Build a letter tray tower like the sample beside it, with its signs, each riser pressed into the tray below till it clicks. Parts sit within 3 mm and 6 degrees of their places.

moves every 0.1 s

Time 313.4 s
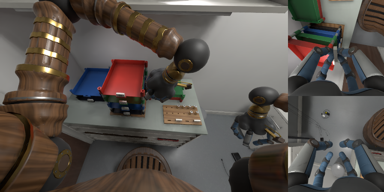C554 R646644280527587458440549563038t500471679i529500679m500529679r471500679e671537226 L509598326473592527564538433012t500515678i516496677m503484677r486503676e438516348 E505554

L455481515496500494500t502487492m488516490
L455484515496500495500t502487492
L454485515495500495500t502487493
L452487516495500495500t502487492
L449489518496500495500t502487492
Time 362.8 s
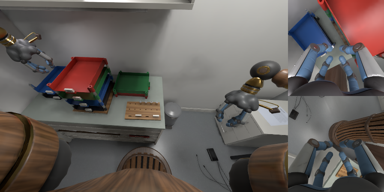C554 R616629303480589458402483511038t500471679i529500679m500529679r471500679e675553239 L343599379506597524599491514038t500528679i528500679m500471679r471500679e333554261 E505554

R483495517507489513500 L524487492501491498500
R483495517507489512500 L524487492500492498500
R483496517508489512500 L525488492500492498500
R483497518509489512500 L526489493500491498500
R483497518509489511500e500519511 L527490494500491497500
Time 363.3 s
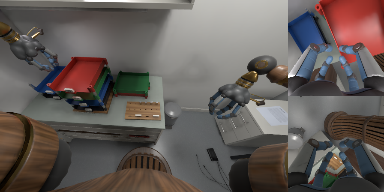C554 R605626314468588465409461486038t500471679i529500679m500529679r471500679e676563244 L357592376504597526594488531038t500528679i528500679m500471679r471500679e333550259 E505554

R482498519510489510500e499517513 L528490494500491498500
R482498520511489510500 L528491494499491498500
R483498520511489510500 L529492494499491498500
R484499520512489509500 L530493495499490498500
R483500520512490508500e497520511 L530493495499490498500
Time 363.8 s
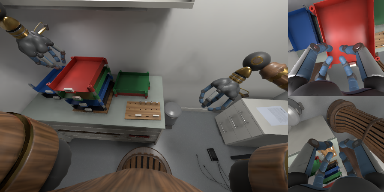C554 R595625326458588475423452458038t500471679i529500679m500529679r471500679e674574251 L373588374502597525586485549038t500528679i528500679m500471679r471500679e334543260 E505554

R482500520513490507500e496518512 L530494495499491498500
R483501521514489506500e496518512 L531495496499491499500
R482502522514489506500e495519514 L532497496499490499500
R482502524514490506500e494518515 L532497496499489499500
R482502524514490505500 L533498496499489499500
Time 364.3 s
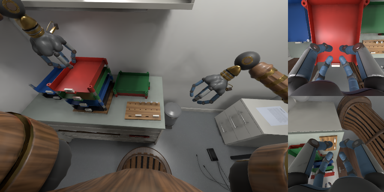C554 R584627339452587488441458431038t500471679i529500679m500529679r471500679e672584259 L390587372499597523574485565038t500528679i528500679m500471679r471500679e337536267 E505554

R482502524515490504500 L533500497500489499500e507491519
R481503525516491503500 L532501497500489499500
R480504526516491503500 L533502497499489499500
R479505528516491502500e491514518 L533503497499488499500
R479506529516492501500e491512518 L533506498499487499500
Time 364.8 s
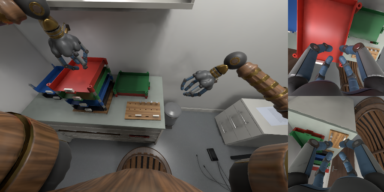C554 R573629355448585504458478412038t500471679i529500679m500529679r471500679e667593268 L408588371495597522557485581038t500528679i528500679m500471679r471500679e342528277 E505554

R478507530517492500500e490513518 L533508498500487499500
R476508532517492500500e488514520 L534510498500486500500e513500533
R474509535517493499500e487513524 L533512499500485500500e513510540
R472510538517494498500 L533516500500484500500e517505539
R471511540516495497500 L532519501501483501500e521497537
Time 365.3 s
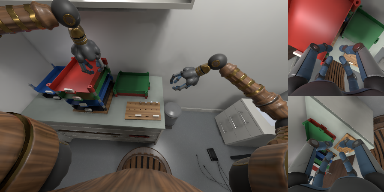C554 R558634376448582522472507404038t500471679i529500679m500529679r471500679e661600280 L427596371488597519531486594038t500528679i528500679m500471679r471500679e349527295 E505554

R470512540515496497500 L531521501501483501500
R470513540513497497500 L528523502501483501500
R469513539512499497500 L526525502501484501500
R468513540510501498500 L523528504502484501500
R468513540507503498500e473503535 L520529505502483501500
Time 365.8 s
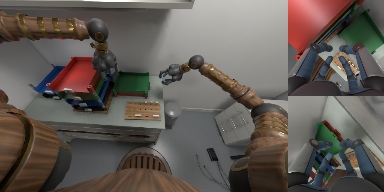C554 R541642399451579536477528407038t500471679i529500679m500529679r471500679e648604298 L441611373479596516500484599038t500528679i528500679m500471679r471500679e362526314 E505554

R468513539504504498500e471500536 L517531506502483502500
R467513538502506499500e467501536 L515532506502484502500
R466514538500507500500 L513534508502484502500
R465513538498509501500 L511535509503484502500
R464513537495511502500 L509536510503485502500
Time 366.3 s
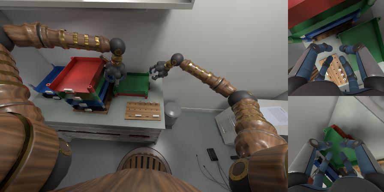C554 R522650421456580540466527410038t500471679i529500679m500529679r471500679e629605317 L448630378470595511469479593038t500528679i528500679m500471679r471500679e375534330 E505554

R464512536492512503500 L507536511502485503500
R465511534490513504500 L504536511502486503500
R467510531489514504500e450491531 L502534512503487503500
R470508527489515503500 L501530511502488503500
R473506524489515503500 L501527510502490502500
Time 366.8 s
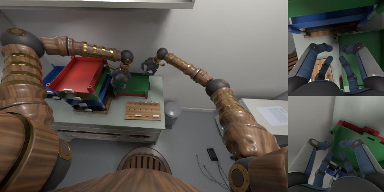C554 R504656438459585533444505417038t500471679i529500679m500529679r471500679e603601334 L449649385462593505448474581038t500528679i528500679m500471679r471500679e386546340 E505554

R476505520489513503500 L500524509502491502500
R479504516490512503500 L499521508502493502500
R485502512493509502500 L499514506501495501500
R492501507495506501500 L500508503501497501500
R497499502 L501503500
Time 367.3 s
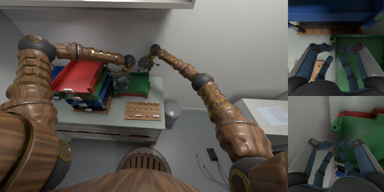C554 R495659445461588525431490428038t500471679i529500679m500529679r471500679e583597341 L449659388459591503440471575038t500528679i528500679m500471679r471500679e391553344 E505554

hold
L501499499500500500500
hold
hold
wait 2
R502499498
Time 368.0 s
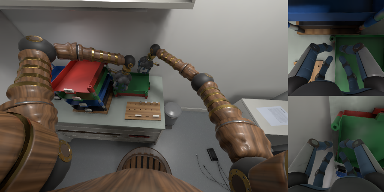C554 R495659446461588526431491428038t500471679i529500679m500529679r471500679e583597341 L449659389459591503440471575038t500528679i528500679m500471679r471500679e391553344 E505554

hold
hold
hold
R501503498 L501504497
R501510498500500501500 L502510496
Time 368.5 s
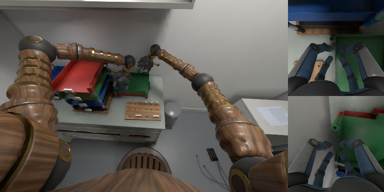C554 R495660446461588526431491428038t500471679i529500679m500529679r471500679e583597341 L449660388459591503440471575038t500528679i528500679m500471679r471500679e391554344 E505554

R501517498 L502517497
R501521498 L501522499
R501521499e491507499 L500521499
R500517499e491504500 L500517499
R501508498 L501509499
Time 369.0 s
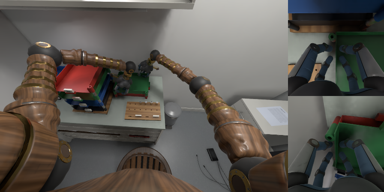C554 R495670445460588526431490428038t500471679i529500679m500529679r471500679e581602340 L449671388459591502440471575038t500528679i528500679m500471679r471500679e393561345 E505554

hold
hold
hold
Rt500503500i497500500m500497500r503500500 Lt500497500i498500500m500502500r503500500
Rt500505500i495500500m500495500r505500500 Lt500495500i496500500m500504500r505500500
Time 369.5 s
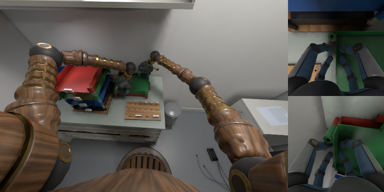C554 R495671445460588526431490428036t500473679i528500679m500528679r472500679e581602340 L449671388459591503440471575036t500527679i528500679m500472679r472500679e393561346 E505554

Rt500505500m500495500r505500500 Lm500504500r505500500
Rt500505500i495500500m500495500r506500500 Lt500495500i496500500m500505500r506500500
Rt500505500i495500500m500495500r506500500 Lt500495500i496500500m500505500r506500500
Rt500505500i495500500m500495500r506500500 Lt500495500i496500500m500505500r506500500
Rt500505500i495500500m500494500r506500500 Lt500495500i495500500m500505500r506500499
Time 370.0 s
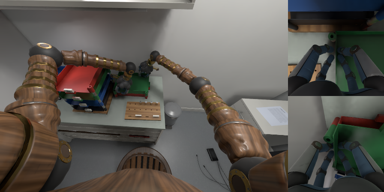C554 R495671445460588526431490428020t500481679i521500679m500521679r480500679e581602340 L449671388459591503440471575021t500519679i522500679m500478679r480500679e393561346 E505554

Rt500505500i494500500m500494500r506500500 Lt500495500i495500500m500505500r506500499
Rt500505500i494500500m500494500r506500500 Lt500495500i495500500m500505500r506500500
Rt500505500i494500500m500494500r501500499 Lt500495500i495500500m500505500
Rt500506500i494500500m500494500 Lt500495500i495500500m500505500r505500500
Rt500506499i499500499m500494499 Li495500500m500505500r506500500
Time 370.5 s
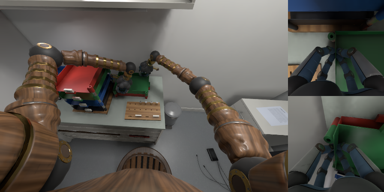C554 R495671445460588526431490428007t500487680i515501680m500513680r483500679e581602340 L449671388459591503440471575009t500513680i516500679m500484680r487500680e393561346 E505554

Rt500502499i497499498m500497498r503500499 Lt500500499i494500499m500501499r501500499
Rt500518488i473499482m500474482r527500484 Lt500483489i476501484m500525484r525500483
Rt500533474i452499459m499454458r547500462 Lt500467474i456501461m499545461r545500459
Rt500543461i443499439m499445439r554501443 Lt500464471i454501455m499547456r548499454
R501496498t500542461i446497440r551503445 L501496499t500469477i460502465m498541465r542499463
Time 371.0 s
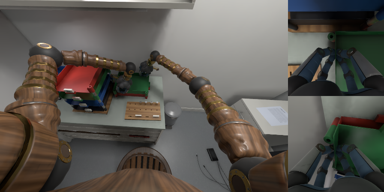C554 R495671445460588525431489428002t500489678i510503678m500510678r489497677e581602340 L449671388459591503440471575001t500510677i511499677m501489677r490500677e393561345 E505554

R503487495501502500500i447496442r550504447 L501486497501501500500t500470477
R506476491502505500500t500541462i447497441 L501476495501503500500
R512469481502508500500m500446440 L501468492500507500500t500467473i456503458m498545458r546500456
R518466471501512500500 L501465490499510500500t500463469i452503452m498549452r550500449e490481493
R520466467501514500500 L500465489500512500500t500460464i449503444m498552444r553500441
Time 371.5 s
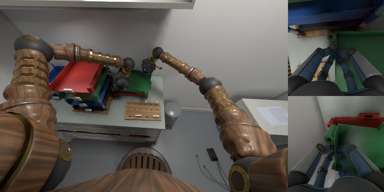C554 R502657436464588530423489437001t500489678i510503677m500510678r489497676e594601337 L448657385460591508450471582001t500509677i511498677m501489677r490500677e389552343 E505554

R519466466501514500500e536494489 L500465489500512500500
R518466465501514500500m501446439r549504448 L500465490499512500500t500461465r553500442
R518466465501514499500 L501465491499512500500m498551445
R517466465501514499500m500446440r549505448 L501465492499512500500
R515465465500514500500 L501464492499512500500
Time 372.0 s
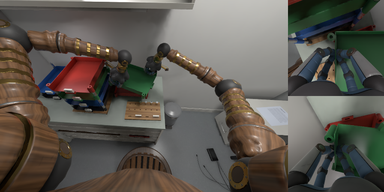C554 R512639417472588538410489458001t500489678i510503677m500510678r489497676e613598330 L448639381463591518471471591001t500509677i511498677m501489677r491500677e383538337 E505554

R514464465500514499500e517488495 L502464493499512500500
R513464465501513499500e514484497 L502463494500512500500
R511462466501513499500 L502461495500512500500e490485487
R509461467500514499500 L502460495499512500500e484499488
R506460468500514499500 L500460496499512500500e485498487
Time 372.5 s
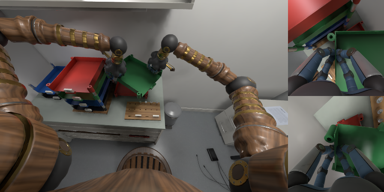C554 R519618400481588543403489480001t500489678i510503677m500510678r490497676e622590328 L448618379468591526494471595001t500509677i511498677m501489677r491500677e376528329 E505554

R502458470501513499500 L497459498499511500500e487487484
R497458471500512498500t501541462r549504449 L494457498499511500500e484495484
R490458472500512498500t501541462 L489457498500510500500i449504444m497551445e478506483
R479461474501512498500t502541462 L478461499500509499500e475503476
R468466477501510499500t502541462e464468523 L469465500499508499500e474497470
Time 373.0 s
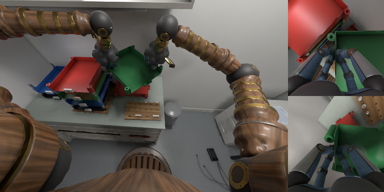C554 R514596385490588546401489500001t500489678i510503677m500510678r489497676e616577334 L440596379473591532513470595001t500509677i511498677m501489677r491500677e365526317 E505554

R459473482500509499500t502541462r549505450e463453521 L461473499499507500500e472498466
R454481485500507498500t502541462e463437517 L457481498500506500500e472503464
R452488488501506498500t502541462e462436513 L455488498500504500500e473508464
R454493490501505499500t502541462e458456511 L456492498500502500500
R463496493t502541461e463472508 L465496498499501500500
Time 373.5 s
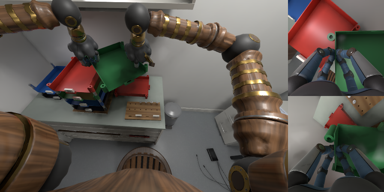C554 R490589378495588547401490509001t500489678i510503677m500510678r489497676e598550342 L417589379476591534521470593001t500509677i511498677m501489677r491500677e350527296 E505554

R475499496t502541462e475474503 L477498498499501500500
R488500498t502541461e485482501 L491498499i449505444m496551445r553499441
R497499499501502500500t502541462r548505451
Rt502542462 L503498498
Rt502542461
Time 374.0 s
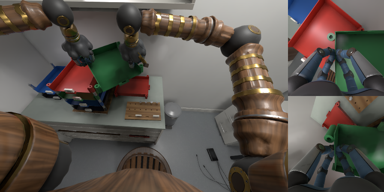C554 R485589378494588547401489509001t500489678i510503677m500510678r490497676e592544343 L412589378476591534522471593001t500509677i511498677m501489677r491500677e347529290 E505554

R497499498t502542461 L500499499
R486501497500503498500t502542461 L489501501500502500500
R474503495500505499500t502542461 L477502504500504500500
R461504491500508499500t502542461r548505452 L464503506498506499500
R453503488499510499500t503542461e440494507 L457504507497507500500
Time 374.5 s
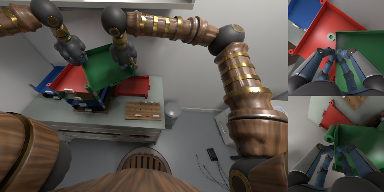C554 R472591375497589546402489516001t500489678i510503677m500510678r490497676e580544345 L399591381479591534529472592001t500509677i511498677m501489677r491500677e343533283 E505554

R450502484498511498500t503542461e437481501 L456503506497509500500
R452501481498511499500t503542461e437476496 L458500505497510500500
R454498477498512499500t503542461e438486495 L462498502497511500500i449506444
R456497474498513499500t503542461e436497494 L466497500497511500500
R458498472499513499500t503542461r548505453e438496490 L469496499498511500500m495551446r553498441
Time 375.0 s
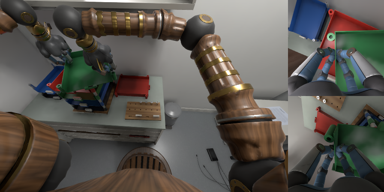C554 R448591364507591540407491536002t500489678i510503677m500510678r489497676e550537344 L377591384485593533546477586001t500509677i511498677m501489677r491500677e338540271 E505554

R460498471500513499500t503542461e442482483 L473496497499511500500
R468496474501511499500t503542460e452483483 L480496495499509500500
R478495480501508499500t503542460r547505453e464494488 L487495495500507500500
R490497490t503542460e477500493 L496496497500504500500
R498499498t503542461r547505454
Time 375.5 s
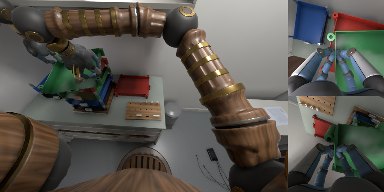C554 R436589354512591539413491548001t500489678i510503677m500510678r489497676e532530338 L369590383490593535557477579001t500509677i511498677m501489677r490500677e336544264 E505554

R501500501500502499500t503542460
Rt503542460
Rt503542460 Li449507444
Rt503542460 B501504502
Rt503542460r547505455 B502510505
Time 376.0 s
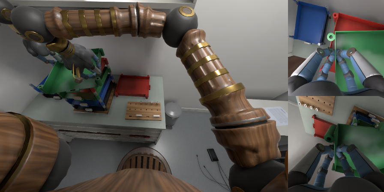C554 R435589354511591539413490548002t500489678i510502677m500510678r489497676e531531338 L368589383489593535557477579001t500509677i511498677m501489677r491500677e336544264 E505554

Rt503542460 B503517508
Rt503542460 B504524512
Rt503543460r546505455 B505531515
Rt504543460 B505536517
Rt504543460r546505456 B506540519
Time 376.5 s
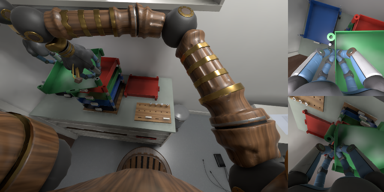C554 R435590354512591539413490548001t500489678i510502677m500510678r489497676e534531337 L368590383490593535557477579001t500509677i511499677m501489677r491500677e338544264 E505554

Rt504543460 Li449508445m494551447 B507544521
Rt504543459 B507546523
Rt504543460 B507548524
Rt504543460 B507548524
Rt504543460r546505457 B507548523
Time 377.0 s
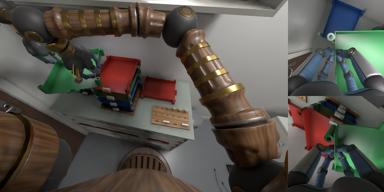C554 R436590354512591539413490548001t500489678i510502677m500510678r489497676e535531337 L368590383490593535557477579001t500509677i511499677m501489677r490500677e339544264 E505554

Rt504543460 B507546523
Rt504543459r545505457 B506543521
Rt504543459 B506539519
Rt504543460 B505534517
Rt504543460r545505458 B505529515
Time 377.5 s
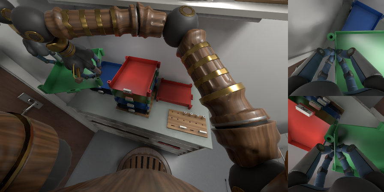C554 R436590354512591539413491548002t500489678i510502677m500510678r489497676e535530337 L369590383490593535557477579001t500509677i511499677m501489677r490500677e338543264 E505554

Rt504543459 B504523511
Rt504543459 B503516508
Rt504543459 B501509505
Rt504543459
Rt504543459r544505459 Li450509445m493550448r553497441
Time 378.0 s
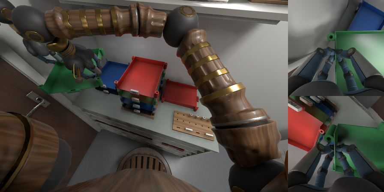C554 R436590354512591539413490548002t500489678i510502677m500510678r489497676e532530338 L369590383490593535557477579001t500509677i511499677m501489677r490500677e336543264 E505554

Rt504543459
Rt504543459
Rt504543459
Rt504543459r544505460
Rt505543459
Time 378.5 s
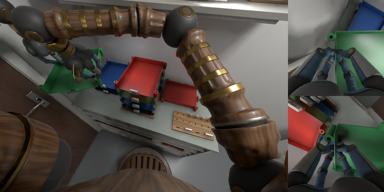C554 R436590354512591539413490548001t500489678i510502677m500510678r489497676e532531338 L368590383490593535557477579001t500509677i511499677m501489677r490500677e336544264 E505554

Rt505543459
Rt505543459
Rt505543459
R499501504t505543459r543505461 L502501502
R497506513t505543459 L500505511
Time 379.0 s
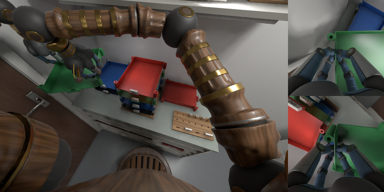C554 R435590355512591539413490548001t500489678i510502677m500510678r489497676e531531338 L368590385490593535557477579001t500509677i511499677m501489677r490500677e336544265 E505554

R496511523500503498500t505543459 L499510522499501499500
R497516532t505543459 L501515533499502500500
R499519536501504499500t505543459e489512500 L504519540499502500500
R503520536501505499500t505543459r543505462 L508520541500502500500
R507519534500505499500t505543459 L512519539500503500500
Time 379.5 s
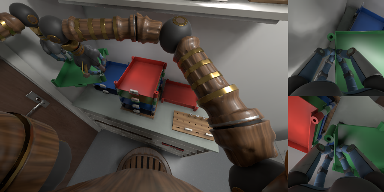C554 R435600372514591538415491552002t500489678i510502677m500510678r489497676e530537339 L369600404492594534560477577001t500509677i511499677m501489677r490500677e339548280 E505554

R510520531500505499500t505543458 L515519538500504500500
R512520530501506499500t505543458e494515502 L518520538500505500500
R513520528501507498500t505543459e494511500 L520520537500505500500t501462466i450510445m492550448r553497440
R514520526501507498500t505543459r542505463 L522520536500505500500
R515520524500507498500t505543458 L524520535500506500500
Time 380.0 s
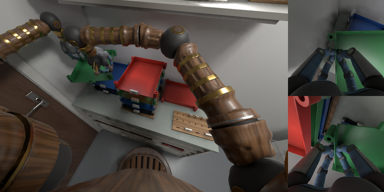C554 R441611388517591537420491559002t500489678i510503677m500510678r489497676e532543341 L378612426496594535567477570001t500509677i511499677m501489677r490500677e347555301 E505554

R515519523500508499500t505543458 L525519535500507500500
R515519522501509499500t505543458 L526519534500507501500
R514519521501510498500t505543458 L526519534500507501500
R513519520500510498500t505543458r542505464 L526519534500508500500
R510518519500510499500t505543458e482515497 L525520534500509500500
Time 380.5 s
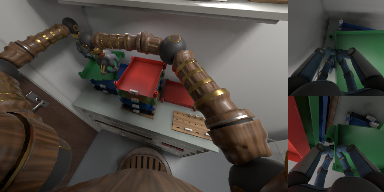C554 R448622400522591534430491570002t500489678i510503677m500510678r489497676e532551342 L391623447501594535577477560001t500509677i511499677m501489677r490500677e360561319 E505554

R508518520500511499500t505543458r541505464e479513494 L524519535501509500500
R506518520500512498500t505543458 L523518535501510500500
R502517519501512498500t506543458 L522518535500510501500t501462466i450511446m491549449r553496440
R500515518501511499500t506543458r541505465 L519515532500509501500
R499512514500510499500t506543458 L514512525500508501500
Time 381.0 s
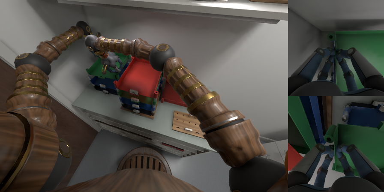C554 R449632411528591529444491582002t500489678i510502677m500510678r489497676e522558339 L401633467508594534586477545001t500509677i511499677m501489677r490500677e379567336 E505554

R499507509500507498500t506543458 L509508515500506500500
R500503502501504498500t506543458 L505502505
Rt506543458
Rt506543458
R502499499t506543458r540504466 L502498496500500501500
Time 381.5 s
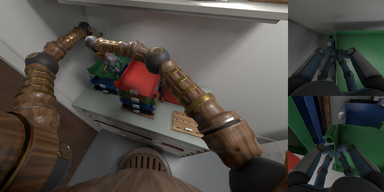C554 R448633412530591529447490584001t500489678i510502677m500510678r489497676e517560337 L403634470509593534588476541001t500509677i511499677m501489677r490500677e385569341 E505554

Rt506543458 L501499497
Rt506543458
R500499497t506543458 L499499495
R495500493500502500500t506543458 L495499490500500501500
R491501490t506543458 L490499487500499502500
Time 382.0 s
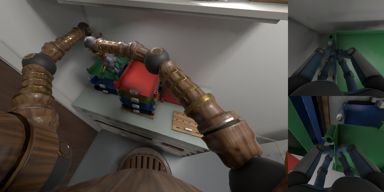C554 R446634411529591529447490584001t500489678i510502677m500510678r489497676e516561337 L400635468508593535588477541001t500509677i511499677m501489677r490500677e383569339 E505554

R490501490500501500500t506543458 L490499487
R492501492t506543458 L492499489t501462467i450512446m491549450
R497501495t506543458 L496499491499500501500
R499501497t506543458 L499500494
R501502499t506543458 L501502495499500501500
